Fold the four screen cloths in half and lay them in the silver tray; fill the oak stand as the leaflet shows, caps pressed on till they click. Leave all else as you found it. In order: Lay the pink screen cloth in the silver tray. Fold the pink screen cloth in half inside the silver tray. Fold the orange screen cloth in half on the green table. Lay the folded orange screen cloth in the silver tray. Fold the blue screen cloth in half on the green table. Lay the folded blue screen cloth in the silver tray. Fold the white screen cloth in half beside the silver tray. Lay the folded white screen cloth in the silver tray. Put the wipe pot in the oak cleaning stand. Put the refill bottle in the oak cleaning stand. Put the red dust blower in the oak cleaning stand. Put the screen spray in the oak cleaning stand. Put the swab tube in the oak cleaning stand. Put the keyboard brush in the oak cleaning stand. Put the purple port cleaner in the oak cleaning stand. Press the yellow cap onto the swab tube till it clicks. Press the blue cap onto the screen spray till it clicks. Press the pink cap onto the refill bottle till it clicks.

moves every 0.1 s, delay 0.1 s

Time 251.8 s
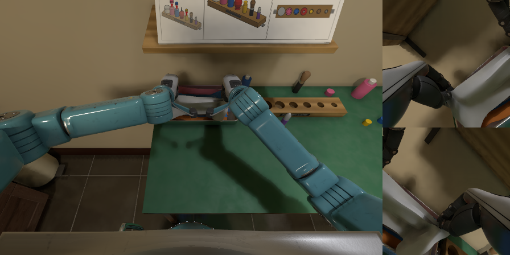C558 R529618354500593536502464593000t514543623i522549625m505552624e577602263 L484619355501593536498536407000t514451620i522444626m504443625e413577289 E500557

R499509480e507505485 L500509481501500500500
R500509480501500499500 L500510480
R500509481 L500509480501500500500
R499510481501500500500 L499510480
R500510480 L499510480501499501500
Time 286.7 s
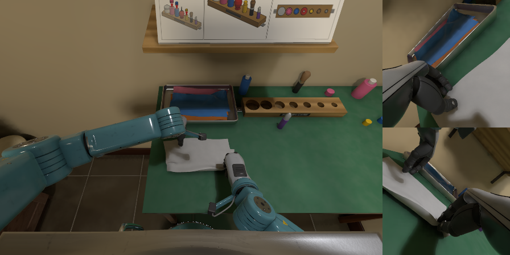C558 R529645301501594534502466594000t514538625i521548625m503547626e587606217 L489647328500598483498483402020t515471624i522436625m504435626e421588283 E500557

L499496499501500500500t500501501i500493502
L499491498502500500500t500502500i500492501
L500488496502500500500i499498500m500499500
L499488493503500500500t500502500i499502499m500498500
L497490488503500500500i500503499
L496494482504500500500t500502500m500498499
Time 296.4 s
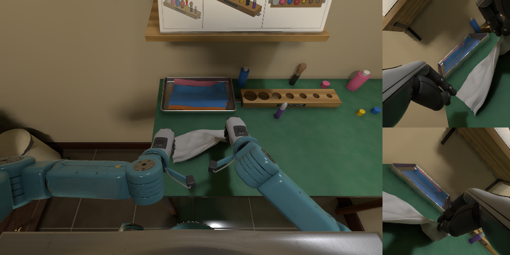C558 R529628321501595532502468595000t514538625i521548625m503547626e583609236 L482628310501597524498524403000t515450617i525453625m505463619e407591273 E500557

L502504498503499500500t495507501i502493502m492488508
L503506497504499500500t494514502i502489502m492484508
L504507497504499500500t495516503i501489502m494489505
L505508496505498500500t496516503i500490502m496488502
L505509495506498500500t500508502i499496501m498492500
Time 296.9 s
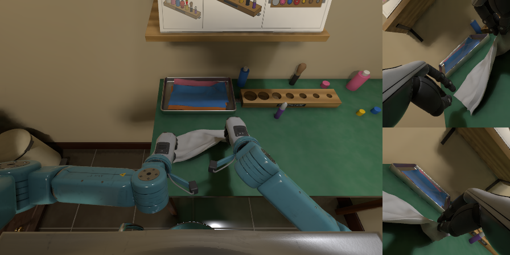C558 R529628321501595532502468595000t514538625i521548625m503547626e583609236 L483631309500595530500530405002t510462619i527442627m501448628e409593271 E500557

L506509495506498501500t501505502i498497500m499491500
L506509495506498500500t502501502i498501499m501497499
L506510495507498500500t502503502i498497499m502496499
L505510495507498500500t502501501i499498499m502499498
L505509495506498500500t502503501i498496499m501496499
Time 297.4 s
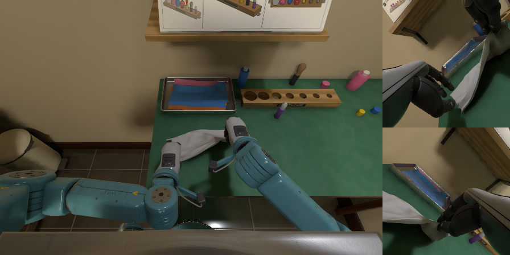C558 R529628321501595532502468595000t514538625i521548625m503547626e583609236 L486636306498591541503541409017t512470622i524438627m501438627e414597268 E500557

L505508496505498500500t502502501m501497499
L504508496505499501500t501503501i499497500m501496500
L504506496504499500500t501503501i499497500m502496500
L503504498503499500500t501503501i499497500e506502500
L501503499
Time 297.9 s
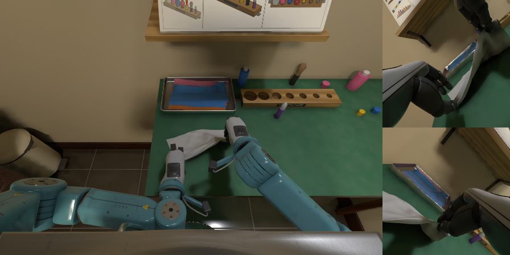C558 R529628321501595532502468595000t514538625i521548625m503547626e583609236 L488639304497587549506549413026t514474624i522433626m503433626e418601265 E500557

Li499499499m501499499
L500500499500500500500t501500500
hold
L501500500
hold
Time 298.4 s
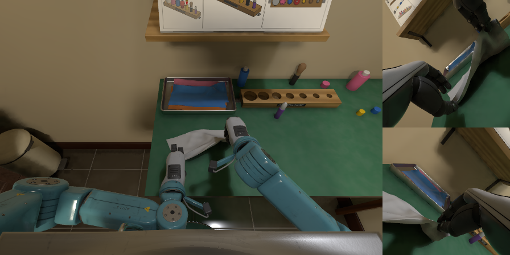C558 R529628321501595532502468595000t514538625i521548625m503547626e583609236 L488640304497587550506550414028t515475624i521432625m504432625e419601265 E500557

hold
L500500500499501497500t500498500i500501500m500502500
L501501500499501493500t500496500m500501500
L501502499498502491500t501486497i500509498m500505499
L501503499498502490500t500497500i500503500m500504500
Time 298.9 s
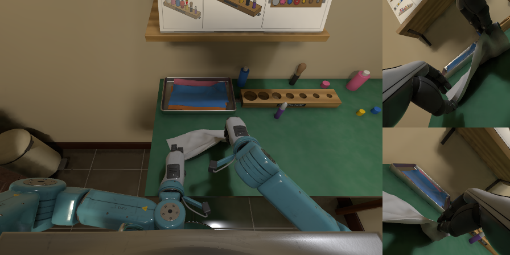C558 R529628321501595532502468595000t514538625i521548625m503547626e583609236 L489640304503587549508548413024t515472624i521433625m504433625e418601265 E500557

L501503500498502492500t500499501i500502501m500504501
L501503500498501494500t499502501i500501501m500503500
L502503500499501496500t500499500i500501500m500501500
L501505500t501490497i500507498m500504498
L501506501t500499500i500501500m500501500
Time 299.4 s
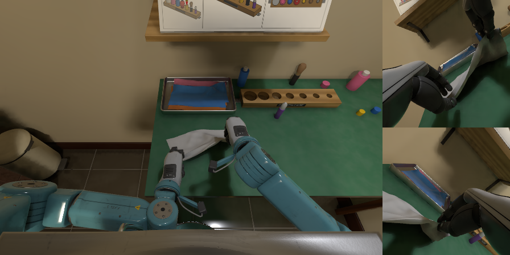C558 R529628321501595532502468595000t514538625i521548625m503547626e583609236 L490642304514588546511545411015t515467624i521438625m504438625e414600263 E500557

L501506501t500495499i500504499m500502499
L501506501t501492497i500506498m500503499e502499503
L500505501t499504501i500498501m500499501
L500503502t499507502
L501503502
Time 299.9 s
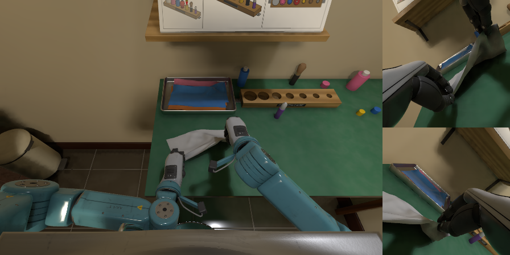C558 R529628321501595532502468595000t514538625i521548625m503547626e583609236 L491645305514588546511545411007t516463623i521441624m504440625e415600264 E500557

L501502502
L501502502
L500501502
L500501502
hold
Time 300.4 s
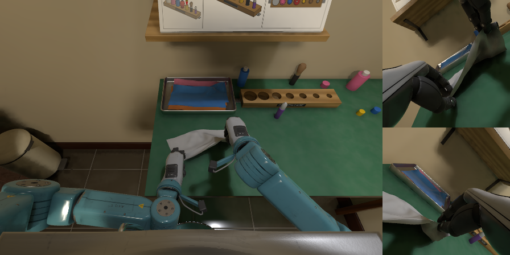C558 R529628321501595532502468595000t514538625i521548625m503547626e583609236 L491646306514588546511545411014t515468624i521439625m504439625e415600264 E500557

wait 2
L500500501t500495500i500505500m500505500
L500500502
L500500503i500506500m500506500
L500500504t500496500i500506500m500506500
L500499504t500496500i500506500m500506500
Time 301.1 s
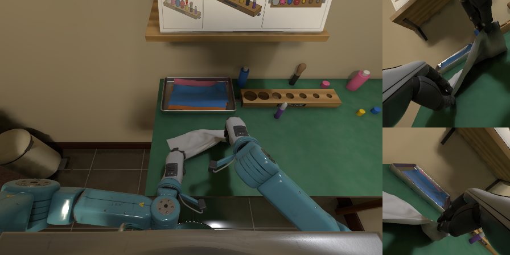C558 R529628321501595532502468595000t514538625i521548625m503547626e583609236 L491646307514588546511545411005t515463624i521443626m504444626e415600264 E500557

Lt500496500i500507499m500506499
L500500501t500495500i500507498m500506499
Lt500493500
Lt501491498i500507498m500503499
Lt502477491i498516494m501507496
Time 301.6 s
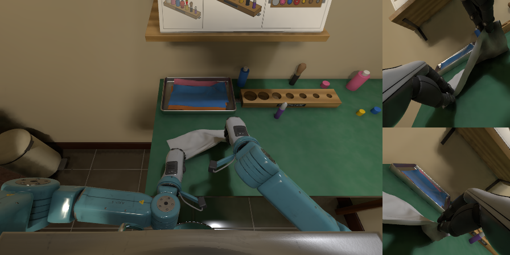C558 R529628321501595532502468595000t514538625i521548625m503547626e583609236 L491646308514588546511545411000t515462626i521449626m504451626e415600265 E500557

Lt504465482i496525488m501512493
Lt505461479i495526486m501514492
Li495523487
Lt507463480
Lm501514492
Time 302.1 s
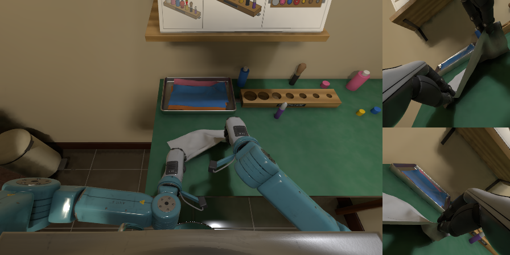C558 R529628321501595532502468595000t514538625i521548625m503547626e582609236 L491646308514588546511545411000t512459624i521455624m504450626e415600265 E500557

hold
L500501500
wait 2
L500499501500500501500
L499498501
L499496502500500501500
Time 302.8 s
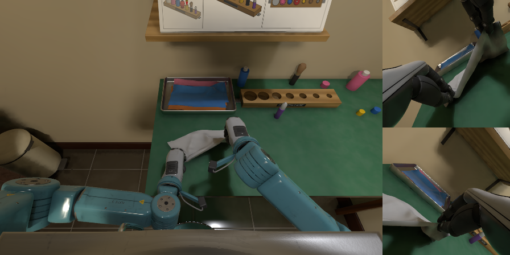C558 R529628321501595532502468595000t514538625i521548625m503547626e582609236 L491646308514588546510545411000t511457624i521456624m503451626e415600265 E500557

L498494503499501502500
L499493503499501502500
L499493503500501502500
L499493503499501502500
L499492503499501502500
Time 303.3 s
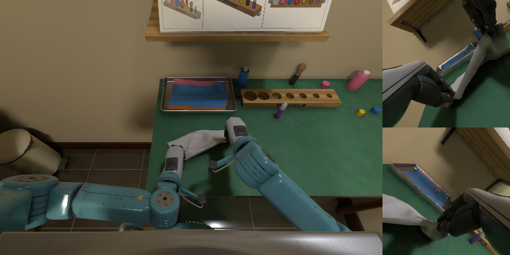C558 R529628321501595532502468595000t514538625i521548625m503547626e583609236 L490643309512589545508544411000t511457624i521456623m503451626e414599266 E500557

L499492504499501502500
L498491506499501503500
L498490508498500503500
L498489509498500503500e499492511
L497488509498501504500
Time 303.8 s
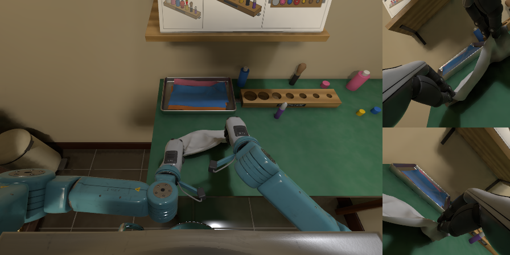C558 R529628321501595532502468595000t514538625i521548625m503547626e583609236 L489638312508590542505542409000t511457624i521456623m503451626e414597269 E500557

L497488510497502504500
L497489511497501503500
L498490510497501503500
L498491509498501503500
L498492507498501503500
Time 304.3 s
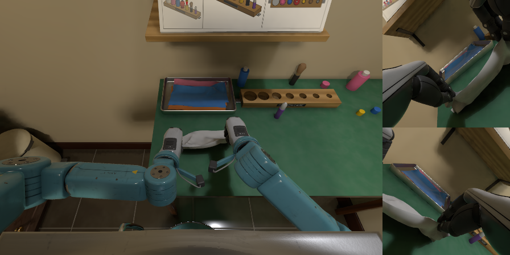C558 R529628321501595532502468595000t514538625i521548625m503547626e583609236 L488632317503593538500538407000t511456624i521456623m503451626e413593274 E500557

L499494505
L499496504499500501500
hold
hold
L500500500
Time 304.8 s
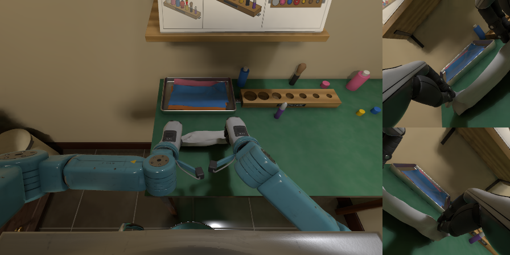C558 R529628321501595532502468595000t514538625i521548625m503547626e583609236 L487630319501593536498536407000t511456624i521456623m503451626e413591276 E500557

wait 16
R500498501 L500497502
R500495503 L499494504
R500493505 L498492506
R500492506 L498491508499500500500
R500490507 L498490509498500500500
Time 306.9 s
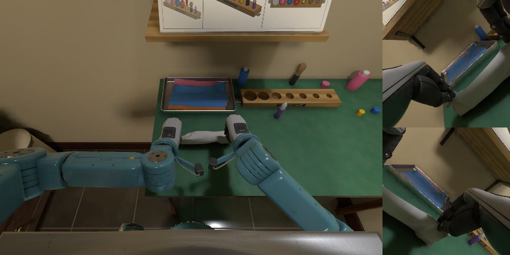C558 R529626323501595532502468595000t514538625i521548625m503547626e582609237 L487627321501594535498535407000t511456624i521456623m503451626e412590277 E500557

R500490507 L498489509
R500490508 L498488510499500501500e498491509
R500490508 L498489510
R500491508 L498490510499500500500
R500492508 L498491509
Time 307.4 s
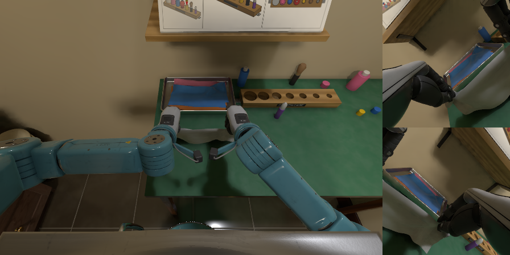C558 R529621327501595532502468595000t514538625i521548625m503547626e581608242 L486621326500594533498533406000t511456624i521456623m503451626e412586281 E500557

R501493508 L498492509499500500500
R501493508 L498494510
R501494509 L498494511
R500494510 L498494511499500500500
R501494510 L499494510
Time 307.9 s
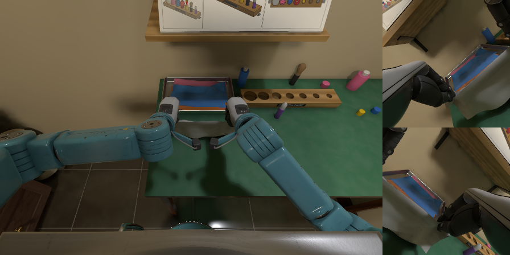C558 R529617331501595532502468595000t514538625i521548625m503547626e579608246 L485617332501595532498532405000t511456623i521456623m503451626e411584283 E500557

R501495509499500500500 L499494510
R501496508 L498495509
R501497507 L498497508
R501497506 L498498506
R501498504 L499498504
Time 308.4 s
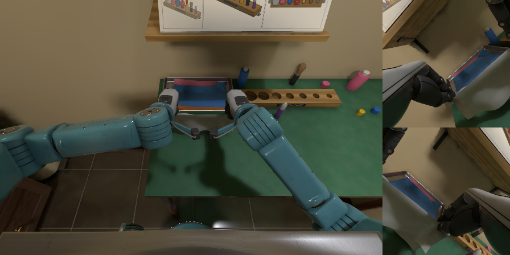C558 R529615335500595531502469595000t514538625i521548625m503547626e578607251 L485615336501595531498531405000t511456623i521456623m503451626e411582284 E500557

hold
hold
R502500500
hold
hold
hold
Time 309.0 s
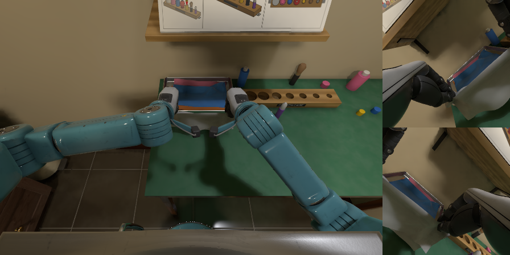C558 R529614336500595532502468595000t514538625i521548625m503547626e577607252 L485614337501595531498531405000t511456623i521456623m503451626e411581285 E500557

hold
L499500500499500501500
hold
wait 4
R501504504 L499504504
R500507508 L499508508501500500500e499498501
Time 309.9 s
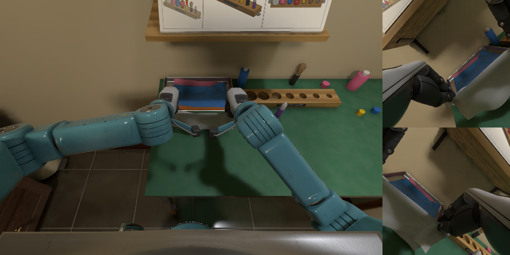C558 R529614336500595532502468595000t514538625i521548625m503547626e577607252 L485614337501595531498531405000t511456623i521456623m503450626e411581285 E500557

R499509511 L499511511
R499511513 L498512514
R499512515501500500500 L499513515
R499512517 L500513516501500500500
R499511518 L501512517
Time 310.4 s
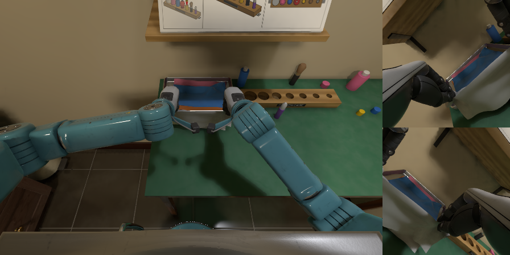C558 R528619342501595532502468595000t514538625i521548625m503547626e576607254 L484620343501595531498531405000t511456623i521456623m503451626e412581285 E500557

R499509518501500500500e498497511 L501511518
R500506519 L500509519
R500505520 L500508519
R500504522 L500507520e507496506
R500504523 L500507521
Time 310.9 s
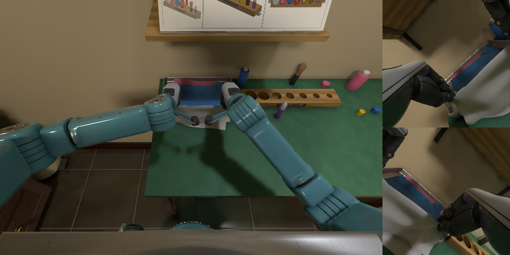C558 R528623352501595533502467595000t514538625i521548625m503547626e574605260 L485625353500595532498532405000t511456623i521456623m503451626e416581287 E500557

R500503523 L500506522499500500500
R500502523 L501505522
R500501522 L500503520
R500501520 L500502518
R500500518e501489516 L500501517500500500500
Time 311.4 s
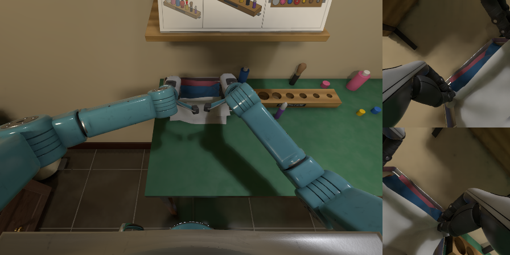C558 R528625365501595532502468595000t514538625i521548625m503547626e570601268 L485628364500595531498531405000t511456623i521456623m503451626e421580290 E500557

R501499518e505486518 L501500516
R502499518e502488516 L501500515499500500500
R500498518 L500500515
R499497518 L500499515
R500497517 L500499514
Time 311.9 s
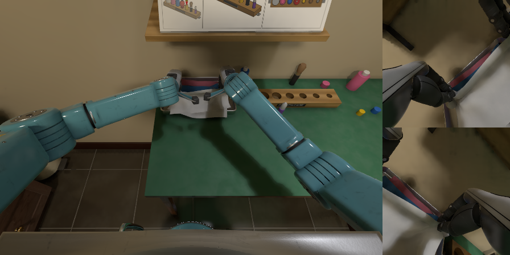C558 R528625374501595533502467595000t514538625i521548625m503547626e570596276 L485628373500595530498530405000t511456623i521456623m503451626e426577292 E500557

R501497516 L500500513
R501497514 L500500512
R500497512 L500500510499500500500
R501498510 L500500508
R500497508 L499500506
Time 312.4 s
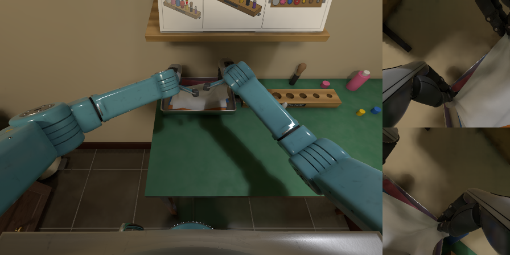C558 R529623382501595532502468595000t514538625i521548625m503547626e566591282 L485628380501596529498529404000t511456623i521456623m503451626e430576294 E500557

R500499505 L500500504
hold
hold
hold
hold
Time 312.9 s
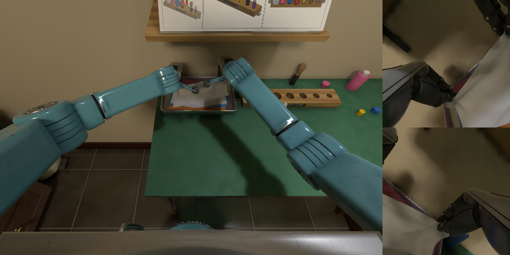C558 R528623385501594533502467594000t514538625i521548625m503547626e565590283 L485628382501596529498529404000t511456623i521456623m503451626e432575295 E500557

R500500497
R500500494
R500500492
R499500490
R499501489
R499501489
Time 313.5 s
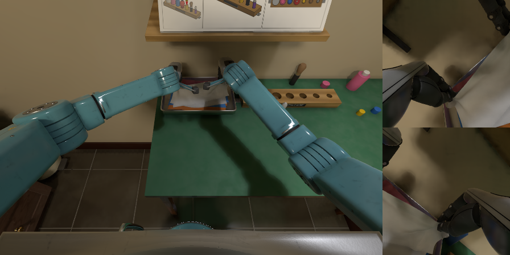C558 R528623382501594533502467594000t514538625i521548625m503547626e567592281 L485628382501596529498529404000t511456623i521456623m503451626e432575295 E500557

R499501489
R499500491
R499501493
R499501495
R500502498
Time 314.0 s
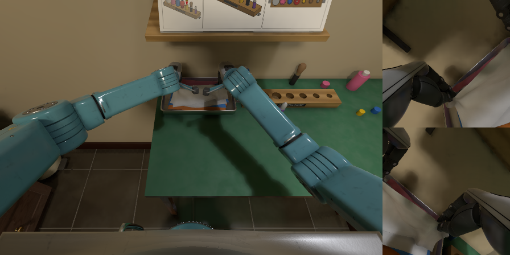C558 R528623377501594533502467594000t514538625i521548625m503547626e568595278 L485628382501596529498529404000t511456623i521456623m503451626e432575295 E500557

R500504500499500500500
R500506501
R499507501499500500500
R500506500499500500500
R500504500
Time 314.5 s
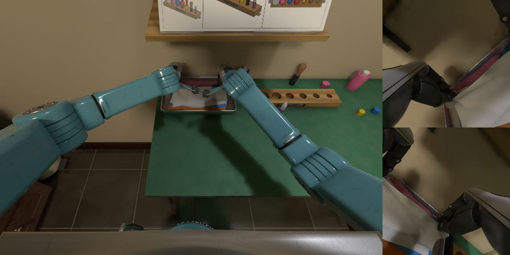C558 R528625376501595532502468595000t514538625i521548625m503547626e568595277 L485628382501596529498529404000t511456623i521456623m503451626e432575295 E500557

hold
R500501500
hold
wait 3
R500501502 L500501501
R500502504499500500500 L500502502
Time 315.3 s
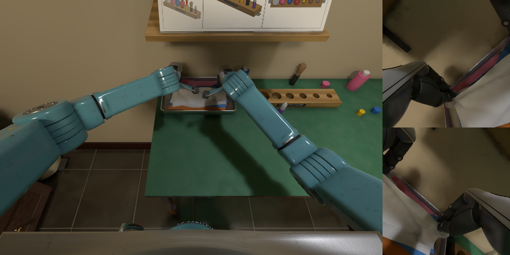C558 R528627376501595531502469595000t514538625i521548625m503547626e568595277 L485628382501596529498529404000t511456623i521456623m503451626e432575295 E500557

R500503507 L500503503
R501504508499500500500 L500503503
R500504508499500500500 L500503504499500500500
R500504509499500500500 L500504504
R500504509499500500500 L500504504499500500500
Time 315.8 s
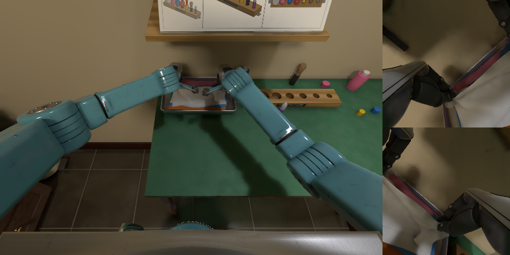C558 R528629380501596529502471596000t514538625i521548625m503547626e566593280 L485630383501596528498528404000t511456623i521456623m503451626e434575295 E500557

R501505509498500500500 L500504504
R501505508 L500504505499500500500
R500504508499500500500 L500504505
R500506508498500500500 L500505505499500500500
R500506509498500500500 L500505505498500500500
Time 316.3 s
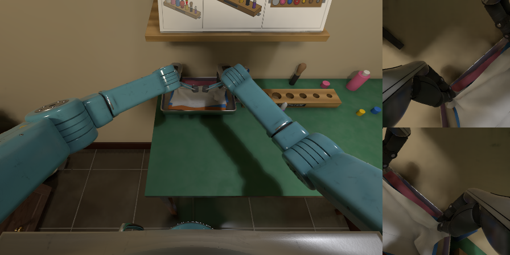C558 R528631384501596526502474596000t514538625i521548625m503547626e563590283 L485632386501596527498527404000t511456623i521456623m503451626e437574295 E500557

R501506508498500500500 L501505505498500500500
R500505508 L500505505498500500500
R500506507498500500500 L500505505498500500500
R500505507 L500505505498500500500
R501505507499500500500 L501506504
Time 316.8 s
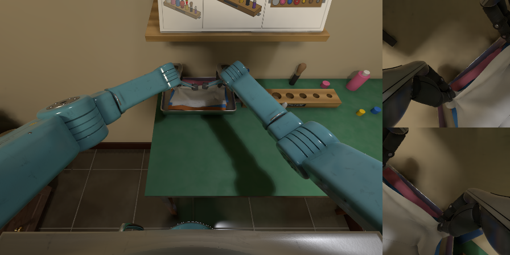C558 R528635389501597523502477597000t514538625i521548625m503547626e559586288 L485635388501597523498523403000t511456623i521456623m503451626e443573296 E500557

R501505507499500500500 L500505504498500501500e514492502
R500506506498500500500 L500505504e516491502
R499506506 L499504505499500500500e519493500
R500505505499500500500 L500504504499500500500
R500504505499500500500 L500503503499500500500
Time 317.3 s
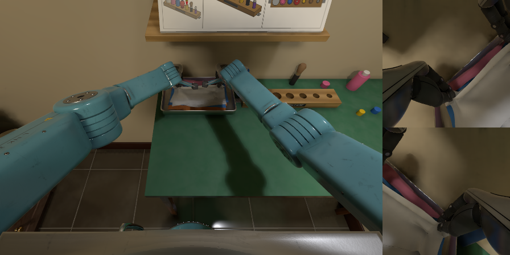C558 R528638392501598521502479598000t514538625i521548625m503547626e554580291 L485638390501598520498520402000t511456623i521457623m503451626e452570296 E500557

R501503504
R500502502e498491505
Re501494504 Le503499500
R501500500499500500500
hold
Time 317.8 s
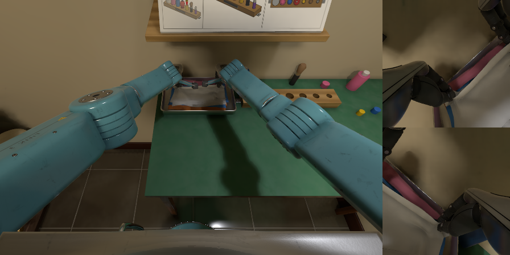C558 R529639393501598520502480598000t514538625i521548625m503547626e551575294 L485639391501598520498520402000t511456623i521457623m503451626e460568295 E500557

hold
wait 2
Rt506535483i497479489m502489493 Lt508470484i497516491m502512493
Rt504523491i498488494m501495496 L500501500t506482492i499507496m501507495e497501501
R500501499501500500500t502504498i500508501m501507499 Lt505501499i500490502m501496499e498501501
Rt502503500i501503501m501505500 L499501500t505505502i500491503m501498500
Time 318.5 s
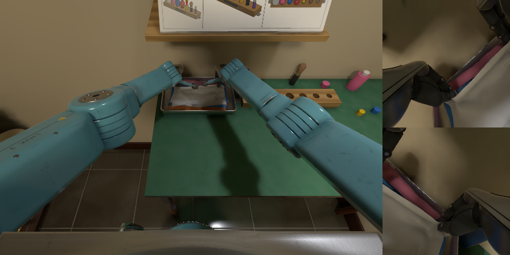C558 R528639393500598519501481598000t513538625i519550625m503548625e551575294 L486639391500598520498520402000t511453622i523457623m502450626e459568295 E500557

R501500499501500500500t503497500i503507500m501509500 L500500500501500500500t504512503i499486503m501495500e505499498
Rt502497500i501504498m500506500 L498499502t506514504i499485503m501498499
R500500500502500500500t501492500i500508499m500508500 L501499502503500500500t505516502i499484501m501493499e499501500
R500499503503501500500t500498500i500502500m500501500 L500499504504500500500t501502500i499498500m501498500e493503501
R500496505504500500500t499494500i500505501m500505500 L500497505506500499500t499503499i500497499m500494500e494503500
